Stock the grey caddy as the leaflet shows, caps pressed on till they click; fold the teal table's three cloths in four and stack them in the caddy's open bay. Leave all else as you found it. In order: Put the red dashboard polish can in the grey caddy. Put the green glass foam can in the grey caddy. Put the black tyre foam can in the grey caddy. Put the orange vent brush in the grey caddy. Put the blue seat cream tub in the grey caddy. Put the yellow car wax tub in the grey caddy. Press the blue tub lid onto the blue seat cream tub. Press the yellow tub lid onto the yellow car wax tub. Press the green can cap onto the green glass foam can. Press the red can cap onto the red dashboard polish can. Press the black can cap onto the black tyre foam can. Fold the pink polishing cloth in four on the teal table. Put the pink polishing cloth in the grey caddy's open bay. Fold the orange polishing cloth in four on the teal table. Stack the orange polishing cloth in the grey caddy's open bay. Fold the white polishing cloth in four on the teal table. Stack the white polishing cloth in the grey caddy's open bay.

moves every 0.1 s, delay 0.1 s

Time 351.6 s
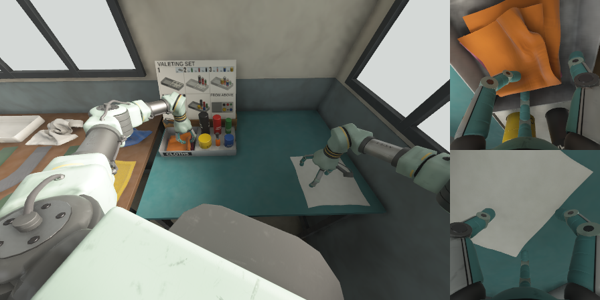C551 R603655342500600500400500494109t500437647i554531646m446531647e619570277 L447658398500600499469500595068t500585646i515492647m479488646e417577337 E522550

L501485498
L500481497
L500479496
L499478496
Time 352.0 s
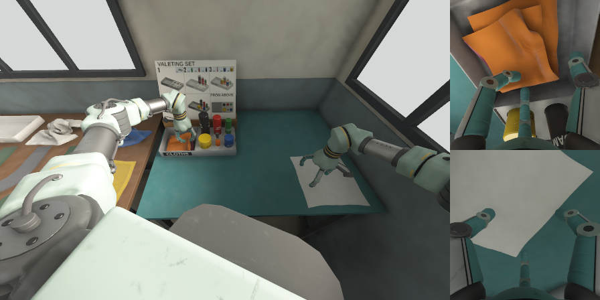C551 R603655342500600500400500494109t500437647i554531646m446531647e619570277 L447655398500600500469500595068t500585646i515492647m479488646e416575337 E522550

L498478495
L498478495
L498478495
L498478495
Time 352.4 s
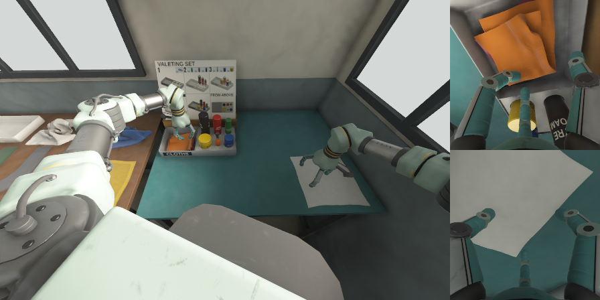C551 R603655342500600500400500494109t500437647i554531646m446531647e619570277 L446649397500600500469500595068t500585646i515492647m479488646e413571337 E522550

L498480495
L498482495
L498486496
L499489497
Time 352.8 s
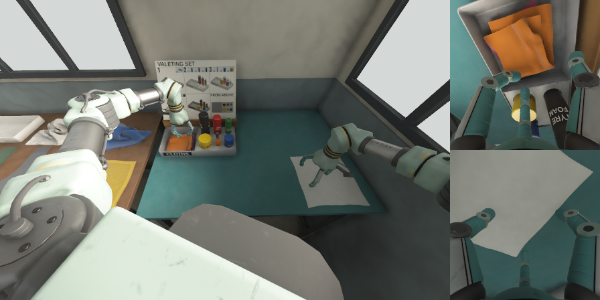C551 R603655342500600500400500494109t500437647i554531646m446531647e619570277 L446642396500600500469500595068t500585646i515492647m479488646e411568336 E522550

hold
hold
hold
hold
R500501498 L501496493500498500500
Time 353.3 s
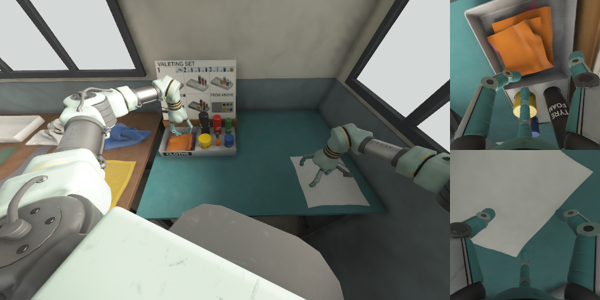C551 R603655342500600500400500494109t500437647i554531646m446531647e619570277 L445640396500600499469500595068t500585646i515492647m479488646e410567336 E522550

R500505498 L502495487500496500500
R500509498 L502493479501492500500
R500513498 L502491473501490500500
R500514498 L503490469500488500500
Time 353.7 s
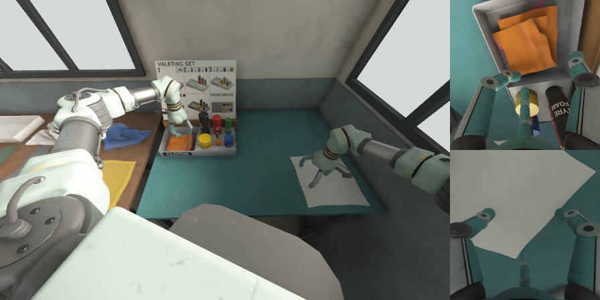C551 R603657342500600500400500494109t500437647i554531646m446531647e619571277 L446639392500600500464500593068t500585646i515492647m479488646e407566334 E522550

R500515498 L503490468500487500500
R501513499 L503490468500487500500
R501511499 L503491468500487500500
R501509499 L503490468499487500500
